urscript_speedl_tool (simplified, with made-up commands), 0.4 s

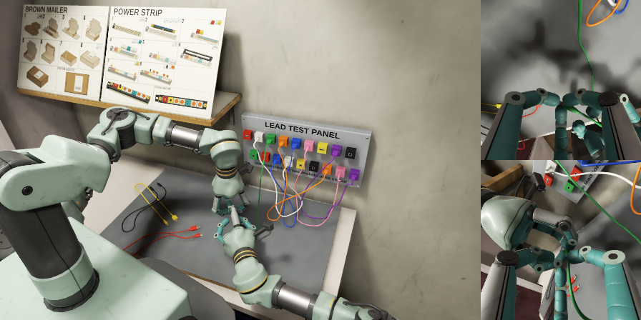R -64 668 700, -24 0 97, 0 100 0, 22, tips 0 -19 133, 16 9 133, -17 9 132. L -69 687 740, -1 100 3, 96 2 -28, 7, tips 0 12 132, 10 -5 132, -11 -6 132. Base. Camera 799, -3 56 83, 100 6 0

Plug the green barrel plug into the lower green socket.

right: speedl(in_tool([0.004, 0.020, 0.043, 0.00, 0.00, 0.00]), a=5)
right: rq_move(215)
right: set_thumb([0.000, 0.000, 0.000])
right: set_index([0.000, 0.000, 0.000])
right: set_middle([0.000, 0.000, 0.000])
left: speedl(in_tool([0.000, 0.000, 0.000, 0.00, 0.00, 0.00]), a=5)
left: rq_move(255)
left: set_thumb([0.000, 0.000, 0.000])
left: set_index([0.000, 0.000, 0.000])
left: set_middle([0.000, 0.000, 0.000])
set_base([0.000, 0.000, 0.000])
